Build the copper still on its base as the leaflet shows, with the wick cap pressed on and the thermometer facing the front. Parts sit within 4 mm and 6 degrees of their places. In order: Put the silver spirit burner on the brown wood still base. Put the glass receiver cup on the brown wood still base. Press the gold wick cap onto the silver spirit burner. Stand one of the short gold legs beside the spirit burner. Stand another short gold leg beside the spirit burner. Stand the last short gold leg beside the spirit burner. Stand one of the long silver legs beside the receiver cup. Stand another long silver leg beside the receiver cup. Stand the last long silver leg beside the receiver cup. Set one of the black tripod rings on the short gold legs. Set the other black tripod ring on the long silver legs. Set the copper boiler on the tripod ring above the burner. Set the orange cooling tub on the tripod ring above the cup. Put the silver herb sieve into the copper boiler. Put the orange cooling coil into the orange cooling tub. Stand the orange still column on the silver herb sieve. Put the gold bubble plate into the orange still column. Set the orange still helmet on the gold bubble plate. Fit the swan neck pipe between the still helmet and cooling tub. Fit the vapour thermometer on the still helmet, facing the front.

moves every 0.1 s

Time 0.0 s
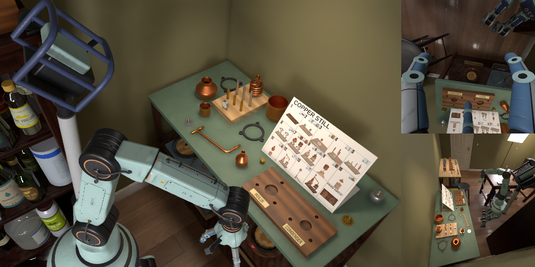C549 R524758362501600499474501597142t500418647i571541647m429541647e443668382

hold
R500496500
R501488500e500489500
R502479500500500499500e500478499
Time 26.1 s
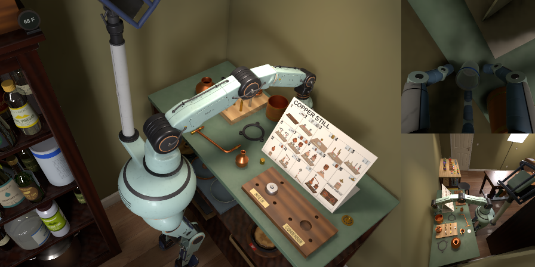C549 R627809546515599492411517542064t500460646i535520646m465520647e544721512

hold
Rt500505500i496498500
Rt500505500i496498500m505497500
Rt500504500i496498500m505497500
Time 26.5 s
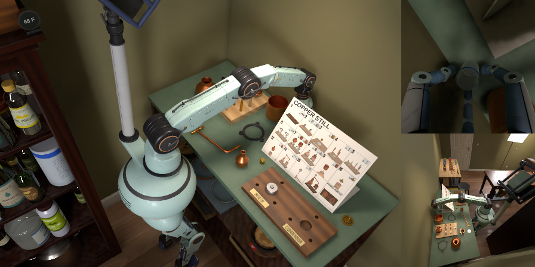C549 R627809546515599492411517542052t500467646i530517646m470517647e544721512

Rt500504500i496498500m505497500
Rt500504500i496498500m505497500
Rt500504500i496498500m505497500
Rt500499500i496498500m505497500
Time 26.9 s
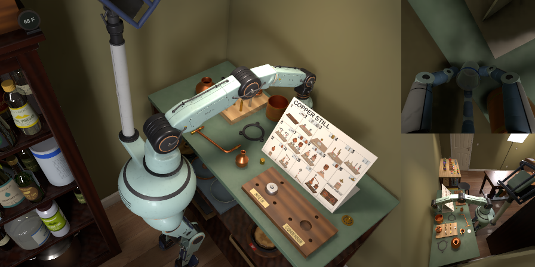C549 R627809546515599492411517542041t500471647i526515647m476514647e544721512

Rt500501500i498499500m503498499
Rt500506498i494496498m508496497
Rt500511496i489494495m512493494
Rt500512496i486492494m514492493
Rm513492494
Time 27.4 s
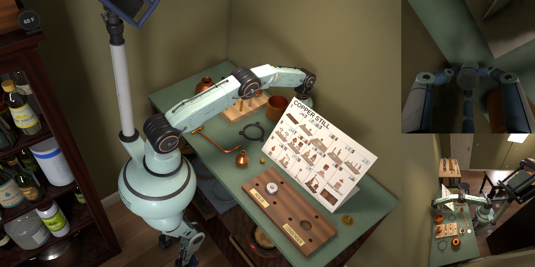C549 R627809546515599492411517542038t500472646i525514646m478513646e544721512

R500499500
hold
hold
hold
R500492500
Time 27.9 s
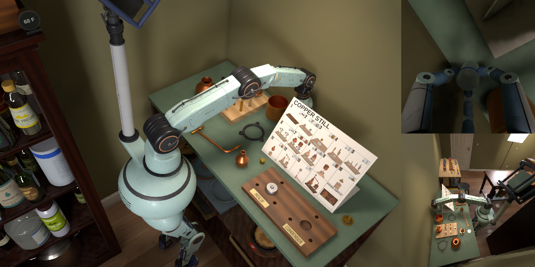C549 R627809546515599492411517542038t500472646i525514646m478513646e544721512

R500483500
R499474500
R497467501
R491459503
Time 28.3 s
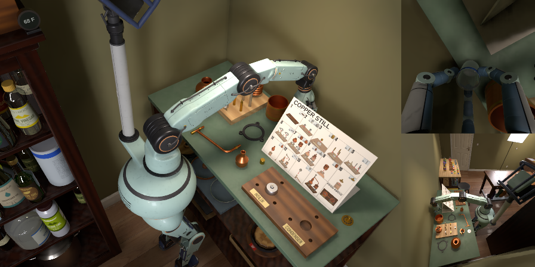C549 R626797547515599492411517542038t500473646i525514646m478513646e543715511

R484454505
R478452505
R474454503500500500500
R470457500501502500500
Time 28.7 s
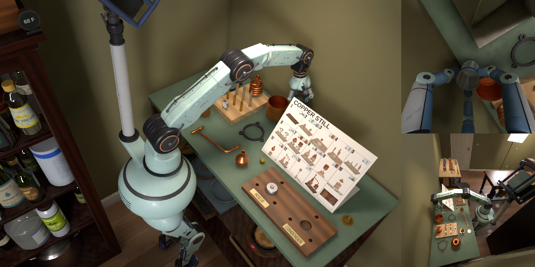C549 R617779548516598493411517542038t500473646i525514646m478513646e534698510

R467460497501505500500
R462463495501509500500
R459468494501512501500
R457471491501513501500
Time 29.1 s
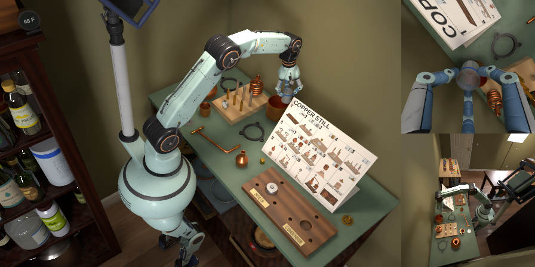C549 R599761546515599493418517555038t500473646i525514646m478513646e521680505

R455475487501513501500
R457481480501514502500m512491495
R460486472501515502500
R469493462501516501500
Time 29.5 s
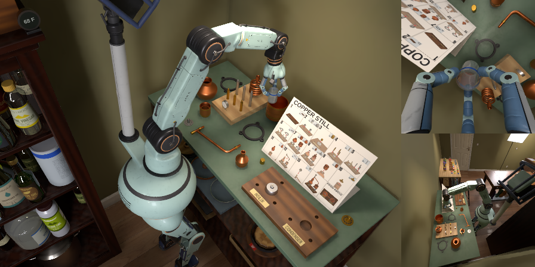C549 R581754535513599492431515571038t500473646i525514646m478513647e506667496

R479500455500516501500
R489507450500517502500
R497513449500517502500
R504517450500517501500
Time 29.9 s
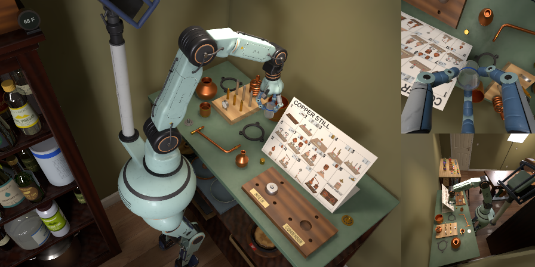C549 R577757514509599491451513586038t500473646i525514646m478513647e499661487

R508517452500517501500
R510519452500517501500
R512520452499516501500
R513519452499516500500
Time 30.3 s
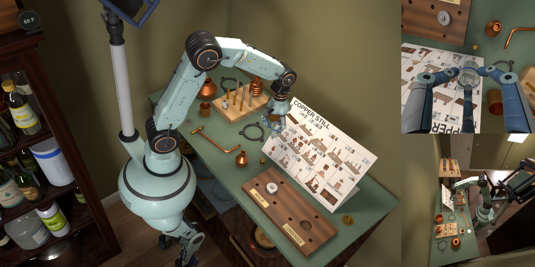C549 R582766493505599489474512596038t500472646i525514646m478513647e504662482

R512520453499516500500
R512520453499516500500
R513520453499516500500
R513519453499515500500
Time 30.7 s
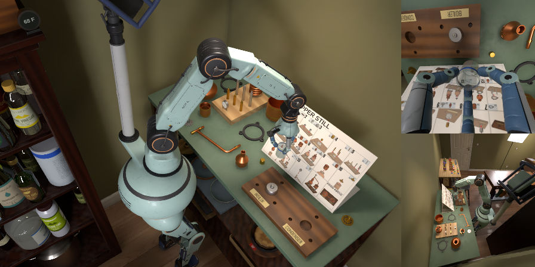C549 R588775472502599488498512599038t500472646i525514646m478513647e512666476

R512519453498514501500
R512520453498513501500
R513520453498513500500
R513519453498512500500
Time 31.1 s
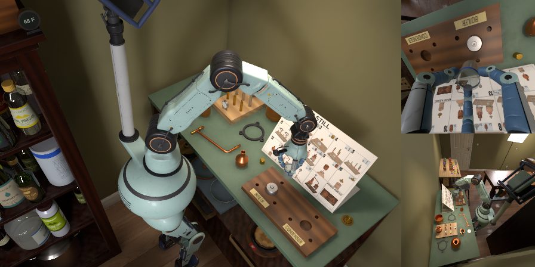C549 R593783451498599486517514597038t500472646i525514646m478513647e522672469

R513519453498511500500
R514519453
R514519453499502500500
R514519453
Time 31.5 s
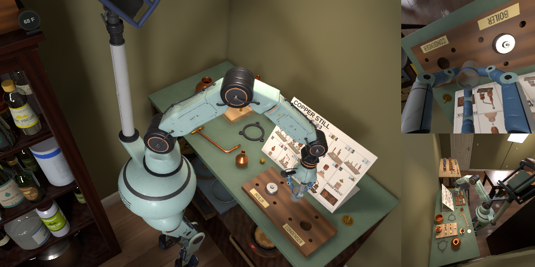C549 R599792430495599485525515596038t500472646i525514646m478513647e531680459

R514519455
R514517459499500500500
R513514464
R510510472
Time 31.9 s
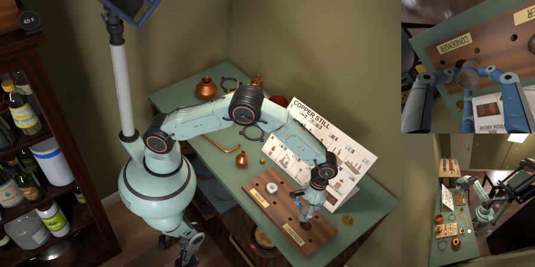C549 R605798414495599485525516595038t500472646i525514646m478513647e538691449

R508508479
R504504489
R501501497
hold
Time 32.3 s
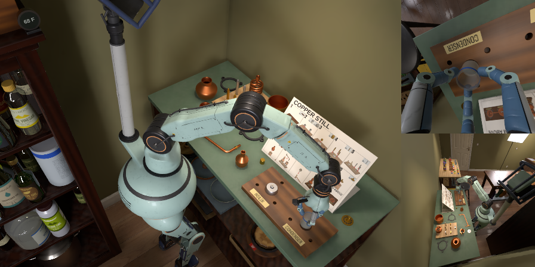C549 R607801409495599484525516595038t500472646i525514646m478513647e540694446

hold
R501501500
R502502499500500501500
R503503500
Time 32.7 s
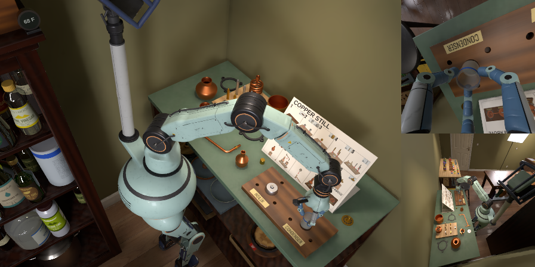C549 R607801408495599484525517595038t500472646i525514646m478513647e540695446

R502504500
R500504500
R499504500
R500505500501500500500
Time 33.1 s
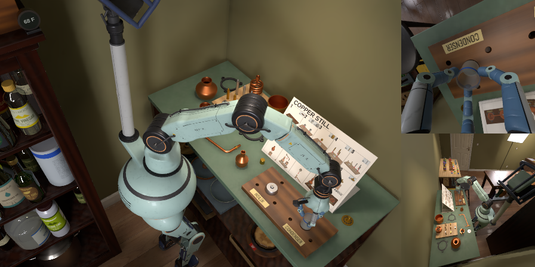C549 R607803409494599485525516595038t500472646i525514646m478513647e541696446

R500505500
R500505500
R500505500
R500505500
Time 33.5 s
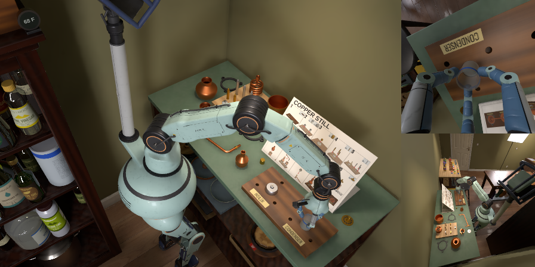C549 R607805409494599485525516596038t500472646i525514646m478513647e542698445

R500505500
R500505500i488491494m512492494
R500504500
R500503500
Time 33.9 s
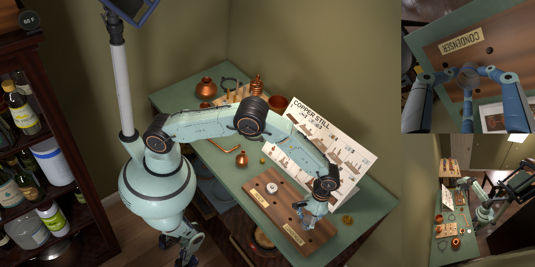C549 R608807408494599485525516596038t500472646i525513646m478513646e543699445

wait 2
Rt500508497i490494496m509495496
R500500500t500503499i497498499m503498499
R500499500t500499500i501500500m499500500
R500498500t500497500i503501500m497501500
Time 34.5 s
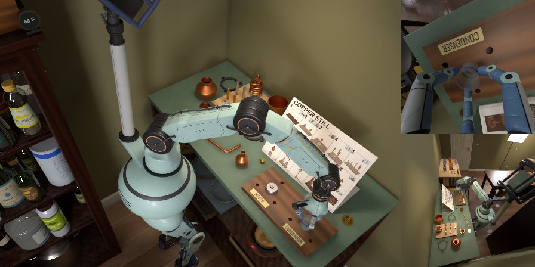C549 R608807408494599485525516596041t500471646i527514646m477513646e543699445

R500493500t500495500i504502500m496502500
R500488500t500491500i508505500m490506500
R500484500t500493500i505504500
R500483500t500496500m494503500
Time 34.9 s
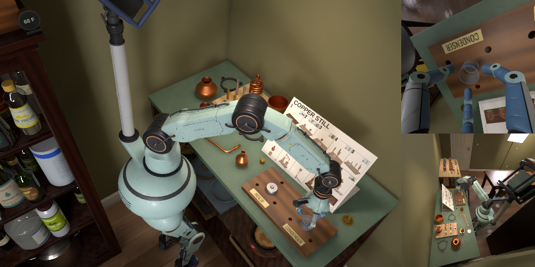C549 R608803409495599485525516596057t500463646i533518646m469518647e541696445

R500489500i500501500m498501500
hold
hold
hold
R498495506500501500500t500501500i498499500m502499500
